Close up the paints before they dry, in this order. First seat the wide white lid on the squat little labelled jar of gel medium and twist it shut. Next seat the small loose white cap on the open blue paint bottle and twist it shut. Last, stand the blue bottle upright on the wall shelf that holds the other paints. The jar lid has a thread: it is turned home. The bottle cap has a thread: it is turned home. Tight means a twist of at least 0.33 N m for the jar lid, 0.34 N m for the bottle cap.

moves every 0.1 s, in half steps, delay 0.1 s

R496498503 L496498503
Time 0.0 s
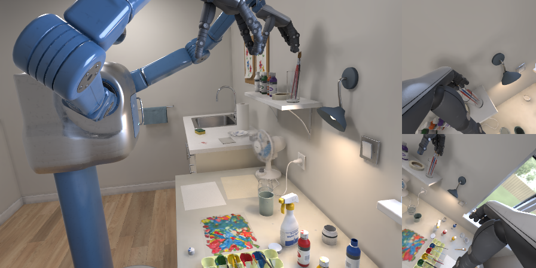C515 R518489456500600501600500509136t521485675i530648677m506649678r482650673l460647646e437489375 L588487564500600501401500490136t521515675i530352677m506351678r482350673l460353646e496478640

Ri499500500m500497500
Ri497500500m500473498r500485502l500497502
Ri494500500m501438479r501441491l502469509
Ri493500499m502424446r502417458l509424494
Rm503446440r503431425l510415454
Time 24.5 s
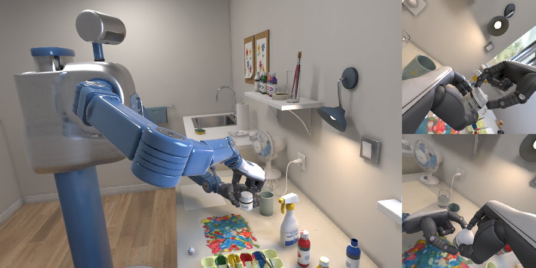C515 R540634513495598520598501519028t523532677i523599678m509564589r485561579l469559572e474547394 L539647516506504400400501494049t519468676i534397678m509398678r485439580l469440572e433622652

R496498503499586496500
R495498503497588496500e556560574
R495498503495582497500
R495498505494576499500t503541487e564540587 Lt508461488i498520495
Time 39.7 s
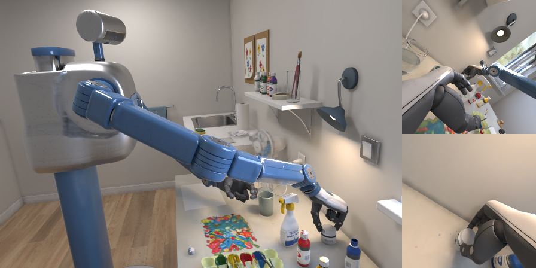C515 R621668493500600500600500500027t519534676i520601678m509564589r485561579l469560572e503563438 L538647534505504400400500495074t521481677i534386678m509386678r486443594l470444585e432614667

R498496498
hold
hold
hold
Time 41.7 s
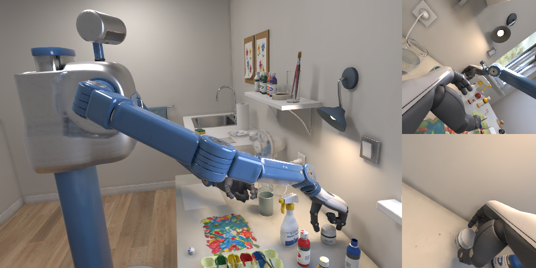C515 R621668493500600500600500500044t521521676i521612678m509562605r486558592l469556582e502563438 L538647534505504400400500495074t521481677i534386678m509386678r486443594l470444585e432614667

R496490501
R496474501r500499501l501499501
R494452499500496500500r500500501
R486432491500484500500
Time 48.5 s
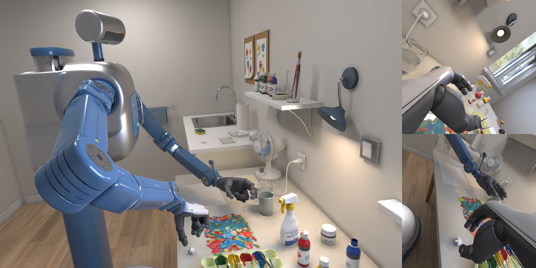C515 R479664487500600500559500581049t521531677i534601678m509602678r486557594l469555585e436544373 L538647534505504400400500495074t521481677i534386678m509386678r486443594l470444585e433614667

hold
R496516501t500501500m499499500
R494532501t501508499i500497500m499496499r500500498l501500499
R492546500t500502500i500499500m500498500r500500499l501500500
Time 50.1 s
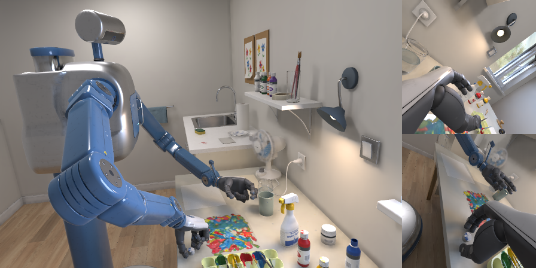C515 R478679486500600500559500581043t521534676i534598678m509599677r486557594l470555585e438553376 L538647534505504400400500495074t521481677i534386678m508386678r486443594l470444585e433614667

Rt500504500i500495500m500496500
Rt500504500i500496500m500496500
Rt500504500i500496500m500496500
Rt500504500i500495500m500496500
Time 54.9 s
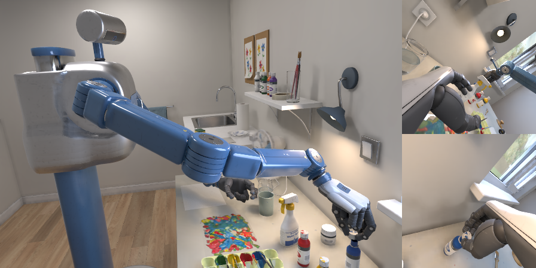C515 R621644450513598487570482431015t523548676i534583678m510585677r486561579l469559572e497558423 L538647533505504400400500495074t521481677i534386678m509386678r486443594l470444585e433614667

R498506502
R500504502500500498500
R498504502
R496504501
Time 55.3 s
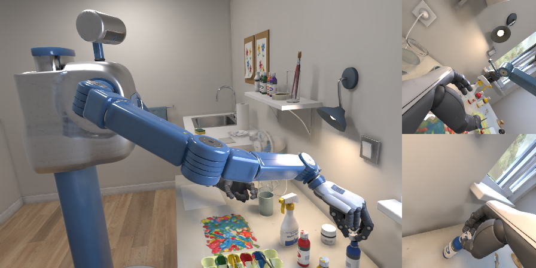C515 R621646450516597484570478432015t523548676i534583678m510585677r486561579l469559572e496559424 L538647534505504400400500495074t521481677i534386678m509386678r486443594l470444585e433614667

R496502501
hold
R498496502
hold
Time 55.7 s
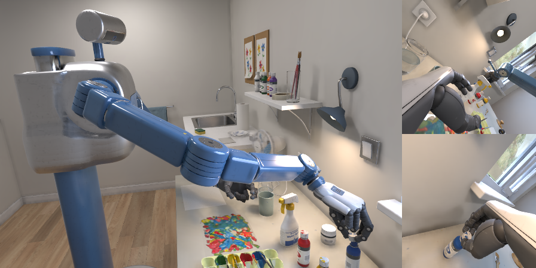C515 R621647450516597484570478432015t523548676i534583678m510585677r486561579l469559572e496559424 L538647534505504400400500495074t521481677i534386678m508386678r486443594l470444585e432614667

hold
hold
hold
Rt501536486
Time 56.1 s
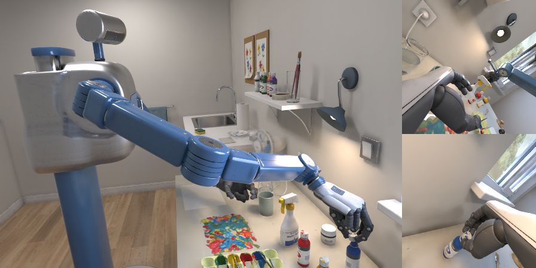C515 R621646450516597484570478432015t523548676i534583678m510585677r486561579l469559572e496559424 L538647534505504400400500495074t521481677i534386678m508386678r486443594l470444585e433614667

R496496501
R498496498498500500500
R499496496
R501496496
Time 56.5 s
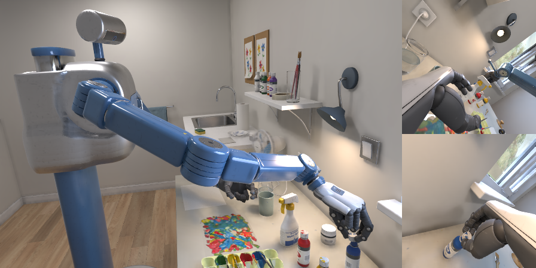C515 R621646450516597484570477432015t522548676i534582678m510585677r486561579l469559572e497559424 L538647534505504400400500495074t521481677i534386678m508386678r486443594l470444585e432614667

R502496498502500502500
R502498498505500505500
R503498495511500512500
R503500493516500517500
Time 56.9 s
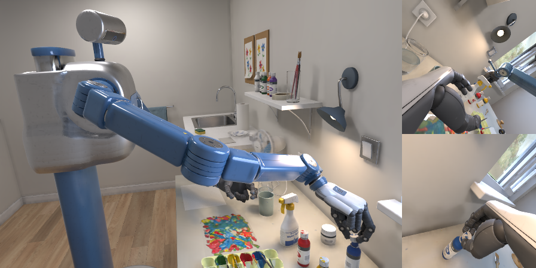C515 R621647449513598486570481432015t522548676i534582678m510585677r486561579l469559572e497559424 L538647534505504400400500495074t521481677i534386678m509386678r486443594l470444585e432614667

R505498495518500519500
R502500498516500517500
R500502500513500512500
R498504500
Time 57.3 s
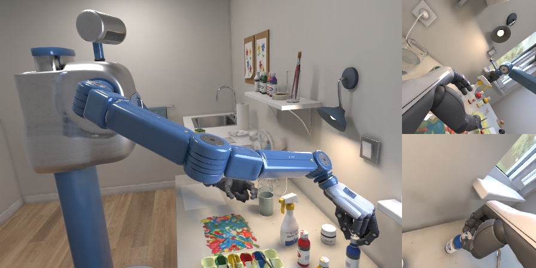C515 R622648449500600498572498430015t522548676i534582678m510585677r486561579l469559572e499558426 L538647533505504400400500495074t521481677i534386678m509386678r486443594l470444585e432614667

R496506501
R496506501
R496504501
hold
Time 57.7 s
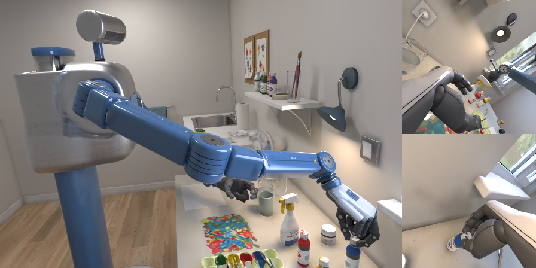C515 R622649449500600500572500430015t521547676i534582677m510585677r486561579l469559572e499559427 L538647534505504400400500495074t521481677i534386678m508386678r486443594l470444585e432614667

R498496502
hold
hold
R496498501
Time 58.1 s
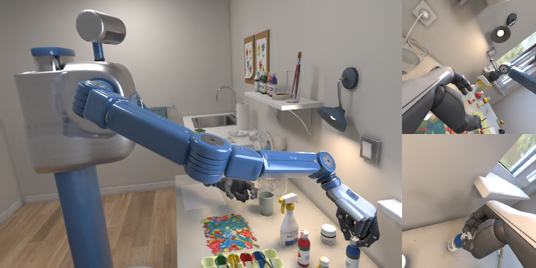C515 R622649449500600500572500430015t521547676i534582677m510585677r486561579l469559572e499559427 L538647534505504400400500495074t521481677i534386678m508386678r486443594l470444585e433614667

hold
hold
hold
R496500501
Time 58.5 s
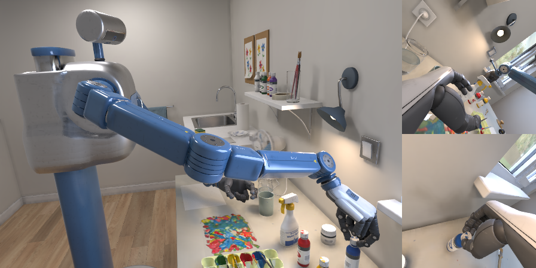C515 R622649449500600500572500430015t521547676i534582677m510585677r486561579l469559572e499559427 L538647534505504400400500495074t521481677i534386678m509386678r486443594l470444585e433614667

R496502503500510500500
R496504501500536500500t503536485m498481491
R496504503500558500500
R497504505498568500500
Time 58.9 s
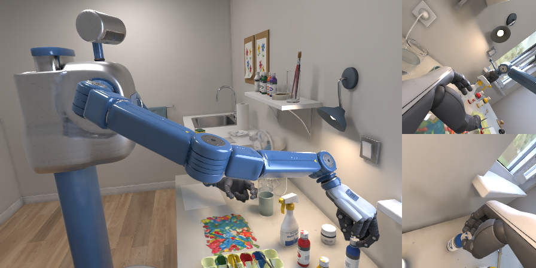C515 R622649449500600501560501420015t521548676i534582677m509585677r486561579l469559572e502560433 L538647533505504400400500495074t521481677i534386678m508386678r486443594l470444585e432614667

R499504504496570501500
R496504503496560501500
R494504501498534502500
hold
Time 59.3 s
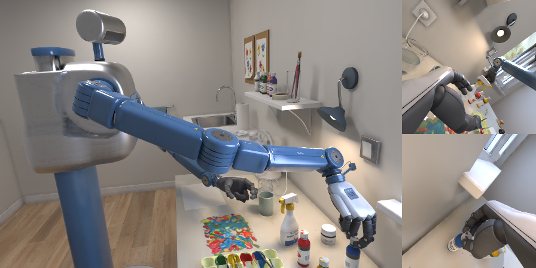C515 R622649449500600500520500402015t521548676i534582677m508585677r486561579l469559572e508561451 L538647534505503400400500495074t521481677i534386678m509386678r486443594l470444585e433614667

hold
R494504501498500500500
hold
hold
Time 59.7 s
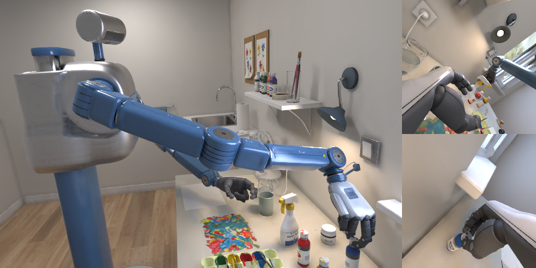C515 R622649449500600500519500402015t521548676i534582677m508585677r486561579l469559572e509561452 L538647534505504400400500495074t521481677i534386678m509386678r486443594l470444585e432614667

R488484500500494500500 L502496500500498500500
R480460502500486500500 L504494499
R470434504500478500500e478476421
R464416513502470500500e474466411
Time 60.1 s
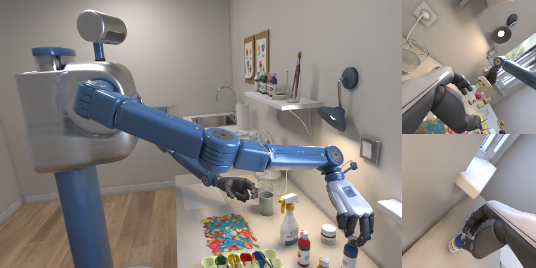C515 R620645449500600499525499403015t521548676i534582677m508585677r486561579l469559572e505559440 L539646534506504400400500494074t521481677i534386678m509386678r486443594l470444585e432614667

R459404520502454502500e466462403 L496496501
R458400527501438504500e458460400
R449398531501428504500e453452399
R440398535501426504500
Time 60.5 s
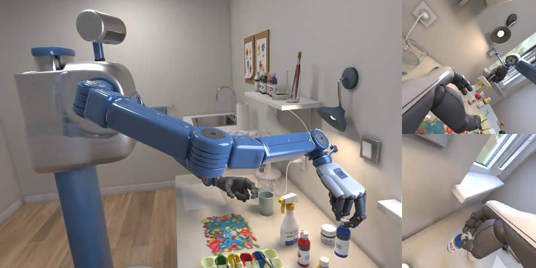C515 R612627453500600498557498418015t521548676i534582677m508585677r486561579l469559572e496550418 L539646534506504400400500494074t521481677i534386678m509386678r486443594l470444585e432614667

R425404535501424504500 L498498500
R409418537503424504500
R393440534503426504500
R380458532505428503500e411468414
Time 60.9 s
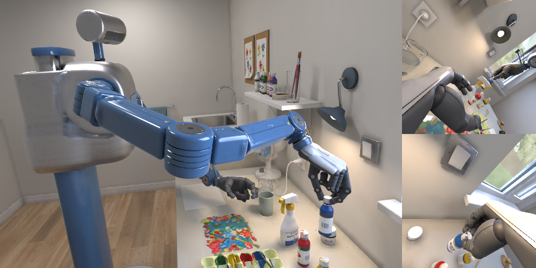C515 R596610460500600496591498458015t521548676i534582677m508585677r486561579l469559572e480542398 L539646533506504400400500494074t521481677i534386678m508386678r486443594l470444585e432614667

R372480534505432503500e411474424
R371492538505434503500e413474432
R379508549505430503500
R394518560505428503500
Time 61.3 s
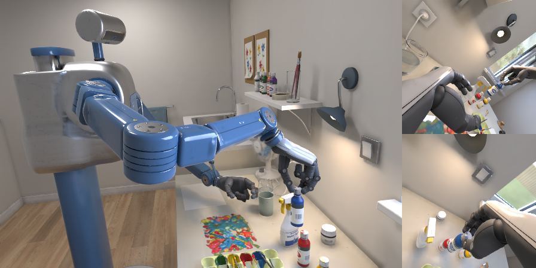C515 R571607467501600497600499505015t521548676i534582677m508585677r486561579l469559572e462537383 L539646533506504400400500494074t521481677i534386678m508386678r486443594l470444585e432614667

R412526571505426505500
R427532576503426505500
R443536583503424504500
R451540591505424503500
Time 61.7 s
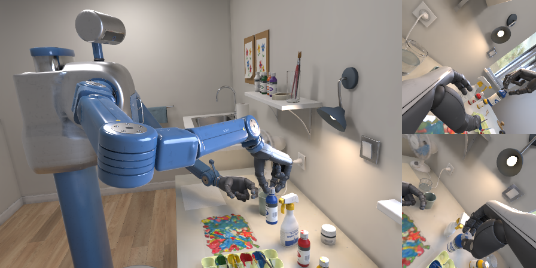C515 R554613481501600497584501554015t521548676i534582677m508585677r486561579l469559572e459538382 L539646533506504400400500494074t521481677i534386678m509386678r486443594l470444585e432614667

R456544595504424501500e550520535
R458546598502424502500
R460544596502428502500
R461542591502430502500
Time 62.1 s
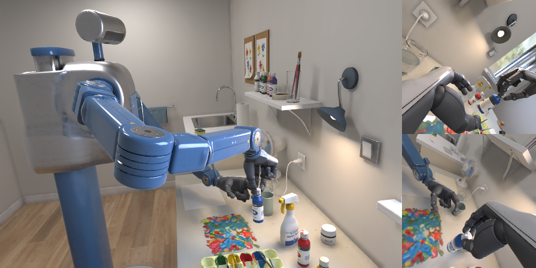C515 R546623500501600498545501590015t521548676i534582677m508585677r486561579l469559572e470543389 L539646533506504400400500494074t521481677i534386678m509386678r486443594l470444585e432614667

R468534576502442502500
R477522556502458502500
R486510531502478502500
R493504514
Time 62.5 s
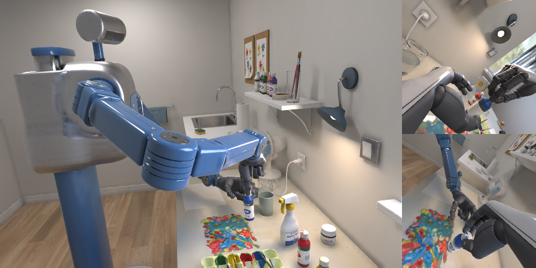C515 R540630513500600499509501600015t521548676i534582677m508585677r486561579l469559572e478548397 L539646534506504400400500494074t521481677i534386678m509386678r486443594l470444585e432614667

hold
hold
hold
L498498498m500501499
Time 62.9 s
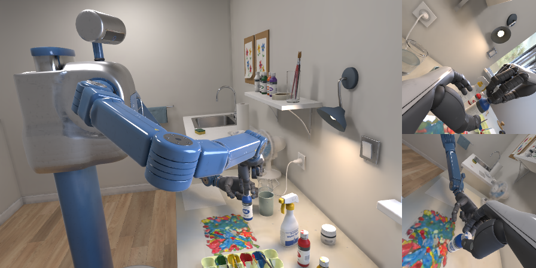C515 R540630514500600500508500600015t521548676i534582677m508585677r486561579l469559572e478549398 L539646533506504400400500494074t521481677i534386678m508386678r486443594l470444585e432614667

L499498484t500496500i500504500m500505499
L500500467t500495500i500505500m500505500
L500502451t500495500i500505500m500505500
L501504445t500496500i500505500m500505500
